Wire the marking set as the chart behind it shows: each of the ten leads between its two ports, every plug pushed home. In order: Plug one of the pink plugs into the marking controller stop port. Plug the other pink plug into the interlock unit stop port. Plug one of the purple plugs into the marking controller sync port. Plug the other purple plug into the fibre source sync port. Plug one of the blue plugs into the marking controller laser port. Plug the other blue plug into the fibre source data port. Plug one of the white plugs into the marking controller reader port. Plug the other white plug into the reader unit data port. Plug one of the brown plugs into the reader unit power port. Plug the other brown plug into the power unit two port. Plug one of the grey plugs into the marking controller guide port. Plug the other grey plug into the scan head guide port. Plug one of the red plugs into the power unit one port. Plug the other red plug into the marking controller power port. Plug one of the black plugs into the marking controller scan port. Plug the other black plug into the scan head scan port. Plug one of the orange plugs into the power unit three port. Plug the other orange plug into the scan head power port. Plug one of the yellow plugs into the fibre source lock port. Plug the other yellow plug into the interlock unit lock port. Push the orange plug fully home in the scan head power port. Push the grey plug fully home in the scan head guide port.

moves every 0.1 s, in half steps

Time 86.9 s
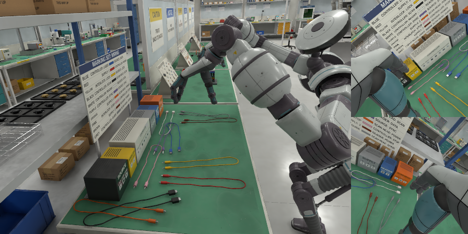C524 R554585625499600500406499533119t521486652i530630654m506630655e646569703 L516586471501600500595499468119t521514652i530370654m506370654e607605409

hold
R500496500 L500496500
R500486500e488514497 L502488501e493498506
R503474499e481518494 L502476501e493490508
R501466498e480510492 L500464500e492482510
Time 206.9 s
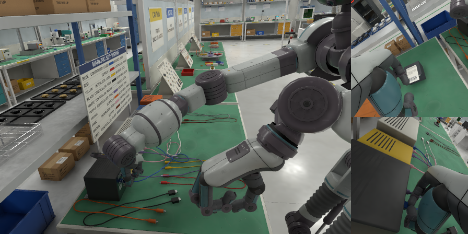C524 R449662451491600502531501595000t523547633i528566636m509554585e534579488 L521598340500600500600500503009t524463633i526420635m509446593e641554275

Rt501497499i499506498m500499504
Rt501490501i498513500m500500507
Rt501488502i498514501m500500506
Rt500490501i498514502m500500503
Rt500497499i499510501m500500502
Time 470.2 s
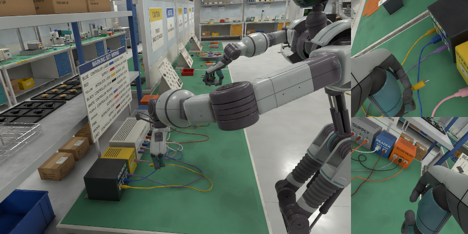C524 R559626647499600499405500530011t524536633i526580635m509554593e693553676 L477662474502598517497483598000t524452633i528434635m508445582e538568405

L488502502501504503500
L475504503500508504500e496494509
L462506504501512509500e494492510
L453506505499516513500t500497499m500500501
L455510505501516513500i500503499m501500500
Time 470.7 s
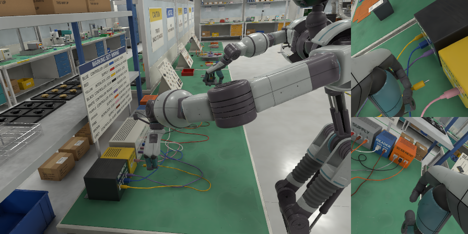C524 R559627647500600499405500530011t524536633i526580635m509554593e693553676 L470663475499599517506483598000t524452633i528434635m508445582e537567407

L457504504502516512500t501496498i501504498m500500498
L470502501501510509500t501495498
L482502501500506506500i501505497m500500497
Li501505498
L497500501t500497499i500503499
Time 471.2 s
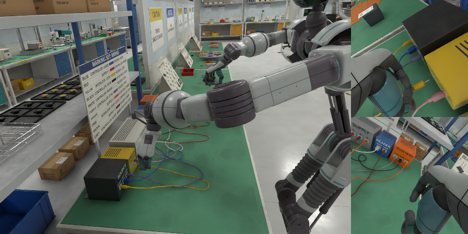C524 R559626647499600499405500530011t524536633i526580635m509554593e693553676 L463664475494598518515483597000t524452633i528434635m509445579e536567408

L500500500502500501500m500500501
Lm500500502
Lm500500503
L498500499
L496500500
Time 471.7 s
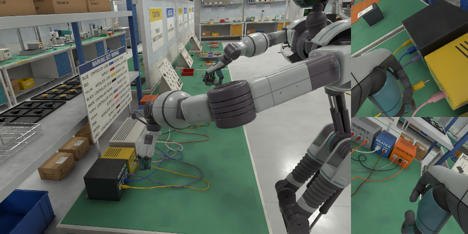C524 R559626647499600499405500530011t524536633i526580635m509554593e693553676 L463664475494598519515482597000t524452634i528434636m509445582e536567408

L491500501499500497500
L484500502
L480500503
L484500502
L488500502
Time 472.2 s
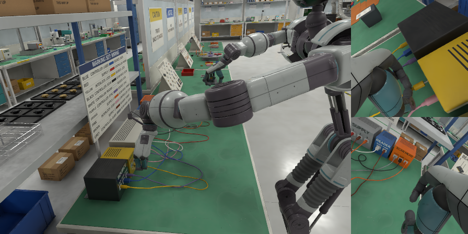C524 R559626647499600499405500530011t524536633i526580635m509554593e693553676 L459664476495598518515483597000t524452634i528434636m509445582e535568411

hold
hold
Lm500500501
hold
hold
